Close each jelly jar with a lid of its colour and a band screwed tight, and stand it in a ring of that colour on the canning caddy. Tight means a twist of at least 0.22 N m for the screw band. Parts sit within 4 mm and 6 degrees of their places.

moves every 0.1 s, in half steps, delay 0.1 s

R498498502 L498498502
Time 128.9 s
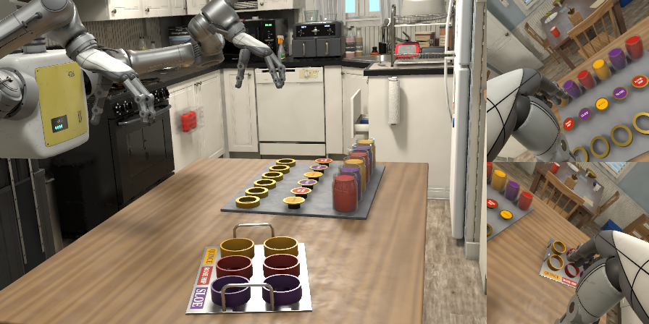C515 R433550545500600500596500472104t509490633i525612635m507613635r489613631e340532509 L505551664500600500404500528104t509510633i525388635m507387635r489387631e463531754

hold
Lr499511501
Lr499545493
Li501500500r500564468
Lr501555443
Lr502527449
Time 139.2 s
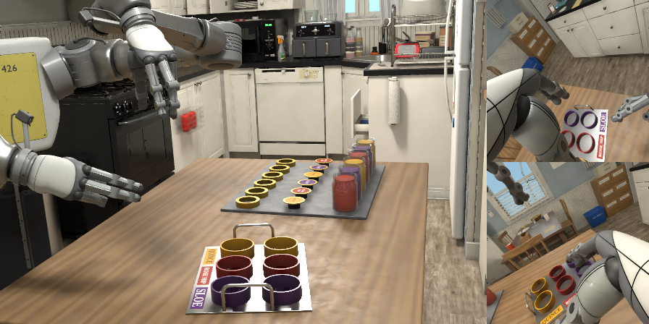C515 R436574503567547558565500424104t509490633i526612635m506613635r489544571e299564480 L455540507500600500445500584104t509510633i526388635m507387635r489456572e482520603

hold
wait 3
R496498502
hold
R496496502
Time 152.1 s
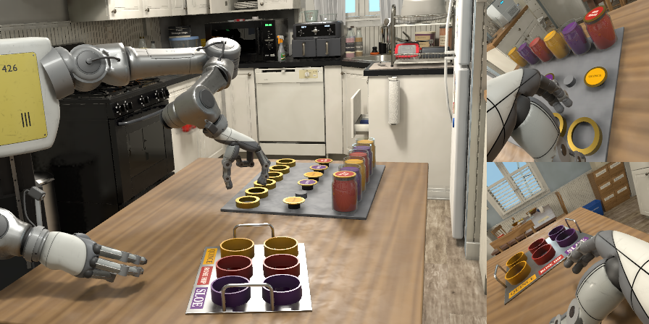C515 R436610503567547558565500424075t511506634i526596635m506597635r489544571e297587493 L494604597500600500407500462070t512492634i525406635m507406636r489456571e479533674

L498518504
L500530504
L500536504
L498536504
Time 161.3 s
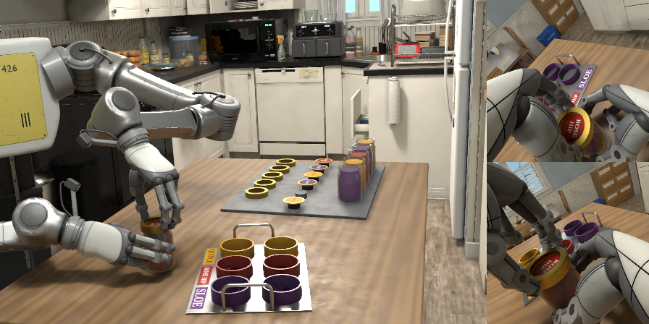C515 R449610515567547558565500424055t513514634i526585636m506586636r489544571e311592499 L450596516500600500424500564053t513484634i526415635m507415636r489454560e477562607

Rt503536492i498484497m500484495r500500497 L498498500500510498500t501481497i499509499m500508498
Rt504542488i498479496m500480494r500500497 L498498500500534498500t500498500i500501500m500501500
Rt504543487i498476495m500477493r500500497 L498498502500560500500t500501500i500499500m500499500
R498496502t504542487r500500497 L498498502500582500500
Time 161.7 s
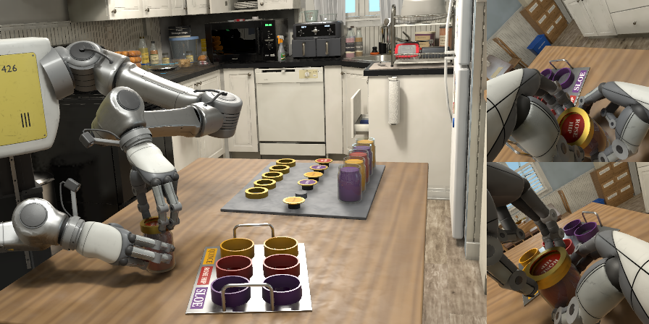C515 R449610515567547558565500424053t513517634i526585635m507586635r489544568e311592499 L450596515500600501441500581056t513486634i526414635m507414636r489454560e480560612

Rt504542487r500500497 L498498502500596500500t500496500i499501500m500501500r500502508
Rt504542487r500501497 L498498502498600502500t501487499i499506500m500506499r500503510
Rt504542487r500501497 L498498500498600502500t502475496i499512499m500512497r500502506
Rt504542487r500501497 L498496500498600502500t503464491i498517497m499518495r500499499
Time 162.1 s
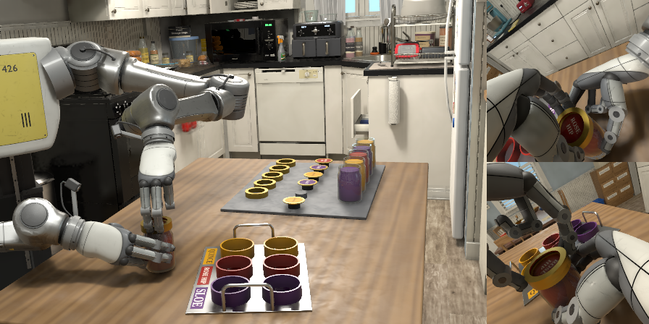C515 R449610515567547558565500424052t513517634i526585635m507586635r489545564e311592499 L450596515501600501510499600055t513485634i526415636m507414636r489456568e485550623

Rt504542487r500501497 L498498500500600502500t503465492m499517495r500500497
Rt504542487 L498498500500600502500t502470494i498514498m500515496r500500497
Rt504542487r500501498 L498496498500600502500t502474495i499512498m500513497r500499497
Rt504542487r500501499 L496496498500600502500t501478497i499510499m500510498r500499497
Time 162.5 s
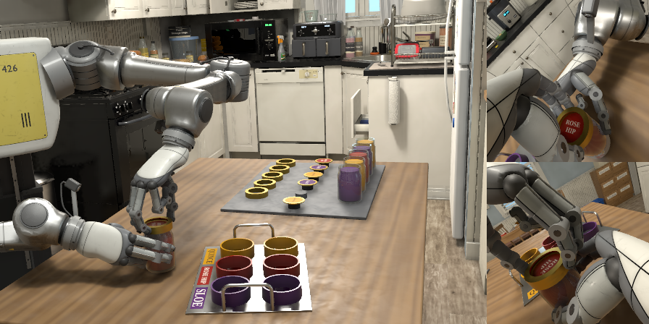C515 R450610514567547558565500424052t513517634i526585635m507586635r489546561e311592499 L451597515501600500574499567053t513484634i526415635m507415635r489456564e485541616

Rt504542487 L494496500500600502500t501483497i499507499m500508498r500499497
Rt504542487 L492496500500602500500t500486498i499506499m500506498r500499497
Rt504542487 L492496500502594500500t500492499i499503499m500504499r500500499
Rt504542487 L494496500502578500500t500499500i500501500m500501500r500500501
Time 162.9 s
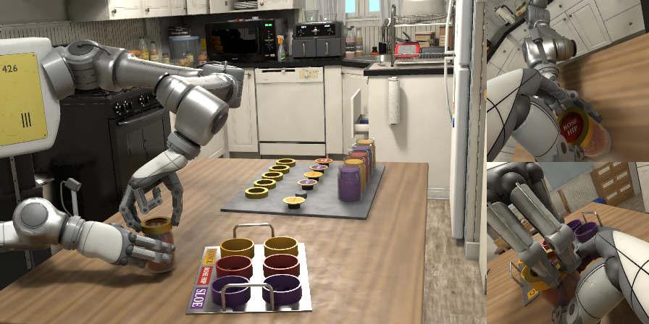C515 R449610514567547558565500424052t513517634i526585635m507586635r489546560e311592499 L450597515500600499600500501055t513484634i526414635m506414635r489454561e480543598

Rt504542487 L494496502502556500500t500501500i500500501m500501500
Rt504542487 Li500500501m500499500r500500502
Rt504542486 L496498504502496500500i500499500e498494496
Rt504542486 L498498502500468500500t500501500m500499500
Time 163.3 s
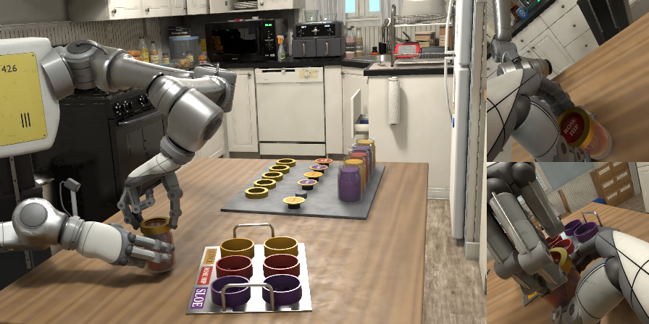C515 R449610515567547558565500424052t513516634i526585635m507586635r489546560e311592499 L450596515500600500598500479058t513487634i526413636m506413636r489455563e477543593

Rt504543486 L498498502500440500500t499504500i500495499m500496500
Rt504543487 L498500502500418500500t499508500i500493500m500493500r500501503
Rt504543487 L498500504500404500500t499505500i499494500r500501505
Rt504543487 L498498504498400500500i499498500r500501506e526490583
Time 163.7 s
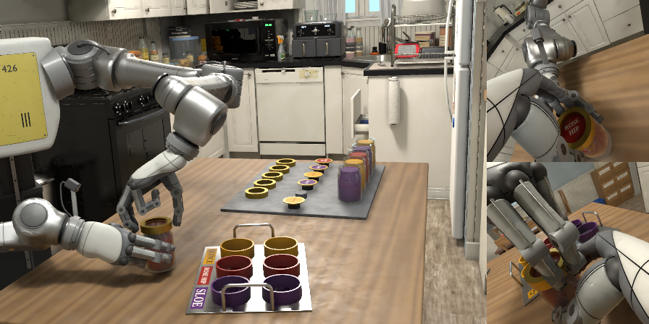C515 R449610515567547558565500424052t513516634i526584635m507585635r489546560e311592499 L450597515501600501594499535070t512493634i526406636m506407636r489456566e482543607

Rt504542487m499478494 L498498504498400500500r500501505
Rt504541488i498478496 L498500502498400500500t500499500
Rt504541488 L496500502498400502500
Rt504541488m499479494 L494498502496400502500r500500501
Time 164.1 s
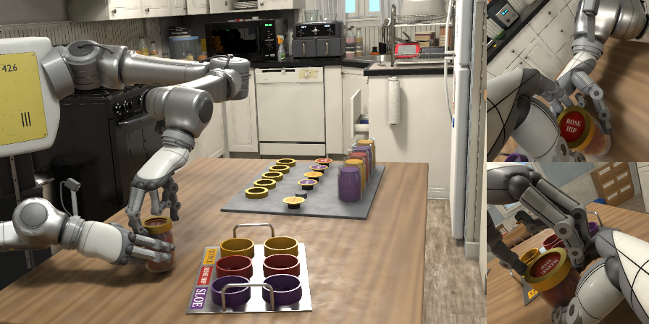C515 R449610515567547558565500424053t513516634i526584636m507585635r489546560e311592499 L451597515501600501545498589070t512492634i525407635m506406635r489457571e486541621

Rt504540488 L492500502496400500500
Rt504540488i498479495 L494500502498400500500
Rt504539489 L496500500498400500500
Rt504539489m499480494 L496500500498400498500
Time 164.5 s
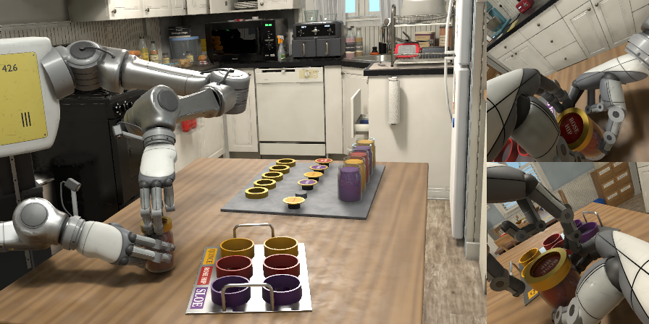C515 R449610515567547558565500424053t513516634i526584635m507585635r489546560e311591499 L450597515499600500473499596070t512492634i525407635m506406635r489456571e483552620

Rt504540489i498480496 L496498500500406498500t500497500i500503500m500503500
Rt504540489 L496500500500422498500t501494500i500505500m500507500
Rt504540489i498479496 L498498500500446498500t501495500i500505500m500505500
Rt504540489 L498498502502474498500t501496500i500505500m500505500
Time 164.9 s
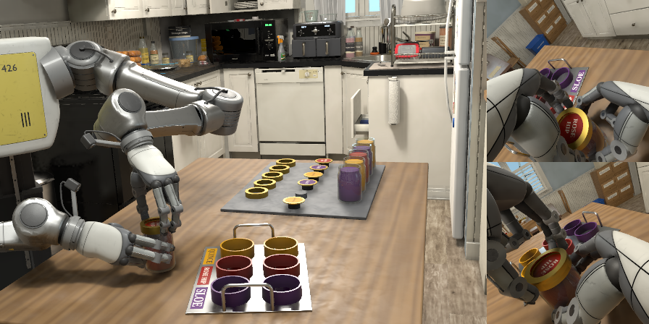C515 R449610514567547558565500424053t513516634i526584635m506585635r489546560e311592499 L450597515499600499425500567061t512488634i525411635m506411636r489456571e478561608

Rt504540489 Lt500501500i500505500m500505500
Rt504540488 Lt500496500i500501500m500502499
Rt504540489 L496498502500500498500t501483498i500506499m500507498r500500498
Rt504540489 Lt503466493i499514498m500514496r500500497
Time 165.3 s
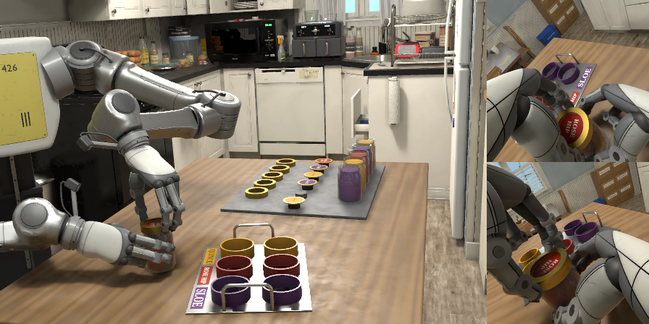C515 R449610515567547558565500424053t513516634i526584635m506585635r489546560e311592499 L450597515500600500423500564056t513486634i525414635m506414635r489456571e478561606

Rt504540488 Lt504458488i498520496m500519494r500500497
Rt504540488 L498496500500512500500t503462490i498518497m500518495r500500497
Rt504540488 L498496500500534500500t503464491i498520497m500520495r500500497
Rt504541488i498478495m500479494 L498498502500560500500t502469493i499517497m500517496r500500497e524472549
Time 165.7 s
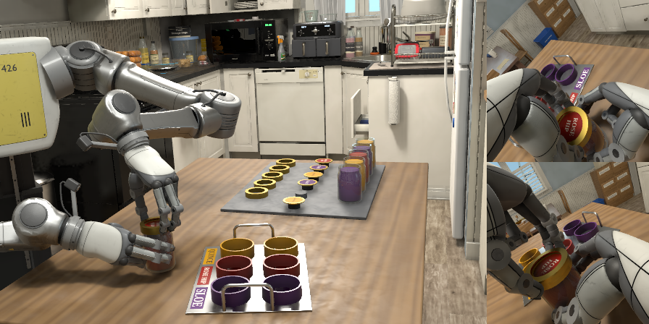C515 R449610514567547558565500424053t513516634i526584635m506585635r489546560e311591499 L450597515500600500431500572053t513484634i526415635m507414635r489456567e479560609

Rt504541488 L498498502500582500500t501475495i499513498m500514497r500499497
Rt504541488 L498498502498596500500t501481497i499509499m500510498r500499497
Rt504541488 L498498502498600500500t500486498i499506499m500507499r500499497
Rt504541488 L498498500498600502500t500489499i499505500m500506500r500499497
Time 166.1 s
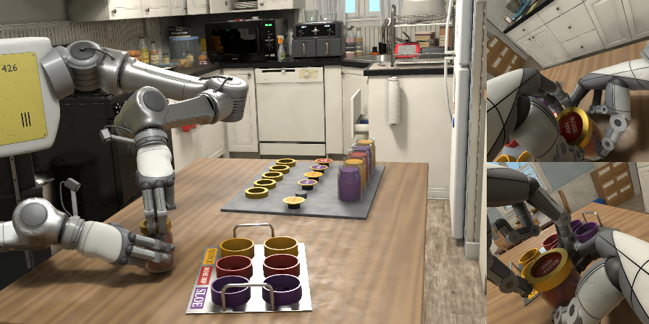C515 R449610515567547558565500424052t513516634i526584635m507585635r489546560e311592499 L450598515501600501491499600054t513485634i526416635m507415635r489455563e484551621

Rt504541488 L498498500500600502500t500490500i499504500m500505500
Rt503541488 L498500500500600502500t501486499i499506500m500507499r500499498
Rt503541488 L498498500500600502500t501479497i499509499m499510498r500499499
Rt503541488 L496498500498600502500t502475496i499510498m499511497
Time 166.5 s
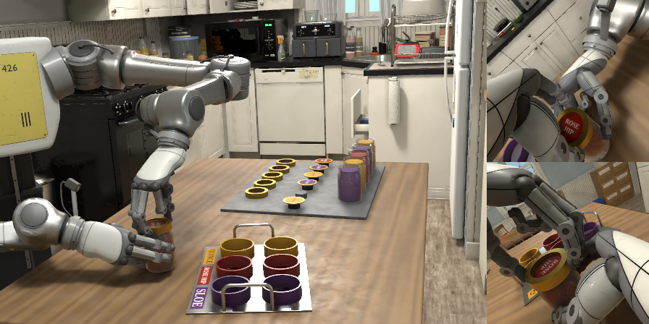C515 R449610515567547558565500424052t513516634i526584635m507585635r489546560e311592499 L450598515501600501561499580055t513486634i526416636m507415636r489454561e486539619

Rt503541488 L494498502498600502500t502475496i499511498
Rt504541488 L494498502500602502500t502477496i499510498
Rt504541488 L494498502502602500500t501478497i499509499m500510498
Rt503541488 L494496500502594500500t501488499i499505500m500506499
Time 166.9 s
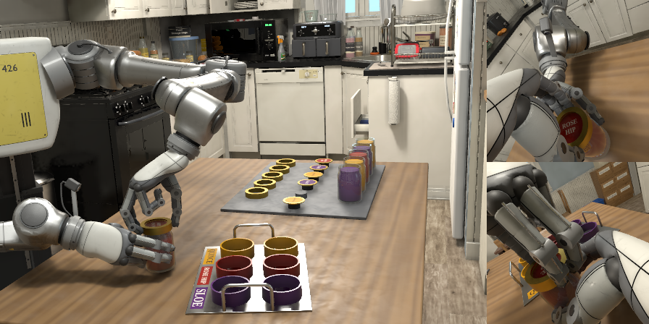C515 R449610515567547558565500424053t513516634i526584635m507585635r489546560e311592499 L450598515500600499598500517054t513486634i526416635m506415635r489454560e482541603

Rt503541488 L494496502502578500500t500499500i500501500m500501500
Rt503541488 L494498502502554500500t500501500i500499500m500499500e474496443
Rt503541488 L496498502502526500500
Rt503541488 L496496502502498500500t500500499i500499500m500499500
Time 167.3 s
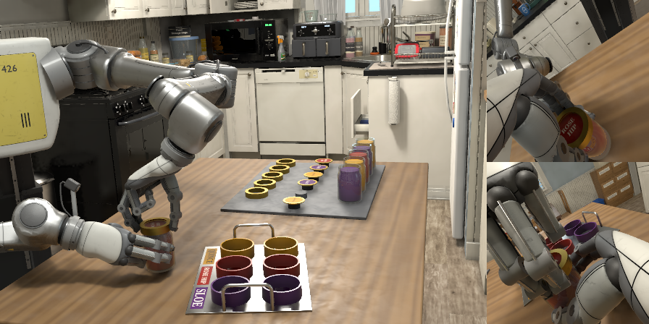C515 R449610515567547558565500424053t513516634i526584635m507585635r489546560e311592499 L449598515500600499597500477058t512488634i526414635m506414636r489454560e477541592

Rt503541488 L498498504500468500500t500501500i500499500m500498500
Rt503541488 L498498504500440500500t499504500i500496500m500495500
Rt503541488 L498498502500416500500t499506500i500492500m500493500r500502505
Rt503541488 L498498502500404500500t499504500r500503507e529492579
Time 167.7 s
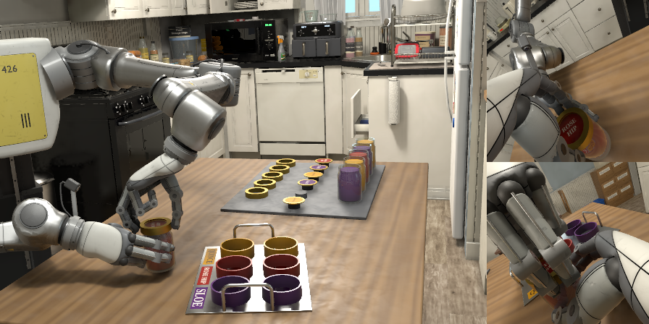C515 R449610515567547558565500424053t513516634i526584635m507585635r489546560e311592499 L449598515500600500599500517065t512491634i526411635m506410636r489454561e481541602

Rt503541488 L498498502498400500500t500501500i500496500r500503507
Rt503541488 L498498502498400500500t500499500r500501506
Rt503541488 L498498502498402500500
Rt503541488 L496498502498404502500t500499500
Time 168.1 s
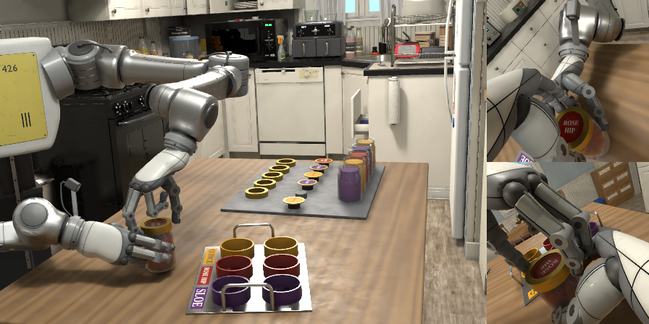C515 R449610515567547558565500424052t513516634i526584635m507585635r489546560e311592499 L450598515501600502562498579070t512492634i526407635m506407636r489457570e486538618

Rt503541488 L494496502496406502500r500500501
Rt504541488 L494498502496406500500r500500501
Rt504541488 L494498500498402500500
Rt504541488 L494498498498400500500
